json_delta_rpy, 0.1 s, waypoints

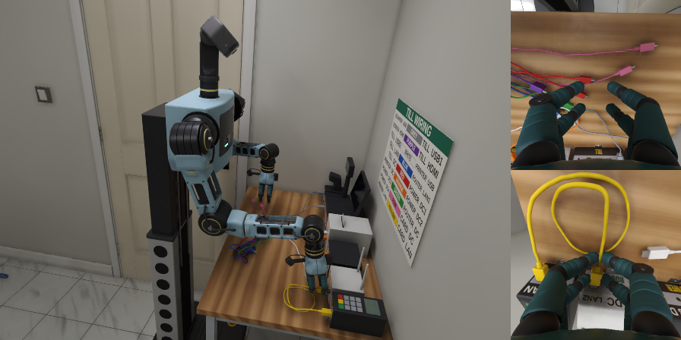R 478 -220 45, 18 -5 -98, -15 99 -8, 0, tips 19 -3 128, 19 12 130, -19 14 130, -19 -15 130. L 244 234 98, 0 0 -100, 0 100 0, 31, tips 18 23 131, 19 -24 131, -19 -23 131, -19 23 131. Base. Camera 364 -1015 798, -13 90 -41, 98 17 6

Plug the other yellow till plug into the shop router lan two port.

{"right": {"position": {"x": 3.9, "y": 0.1, "z": 0.6}, "rotation": {"roll": 0.0, "pitch": -0.1, "yaw": 0.0}, "thumb": {"thumb_x": -0.1, "thumb_y": 2.3, "thumb_z": -0.9}, "index": {"index_x": 0.0, "index_y": -5.7, "index_z": -2.2}, "middle": {"middle_x": 0.0, "middle_y": -15.9, "middle_z": -6.9}, "ring": {"ring_x": 0.0, "ring_y": 15.5, "ring_z": -6.8}}, "left": {"position": {"x": -0.1, "y": -0.8, "z": 0.4}, "grip": 0.28, "thumb": {"thumb_x": -0.2, "thumb_y": -0.1, "thumb_z": -0.7}, "index": {"index_x": 0.0, "index_y": -0.3, "index_z": 0.3}, "middle": {"middle_x": 0.0, "middle_y": -0.8, "middle_z": 0.4}, "ring": {"ring_x": 0.0, "ring_y": 0.1, "ring_z": 0.0}}, "base": {"forward": 0.1, "left": 0.0, "turn_left": 0.0}}
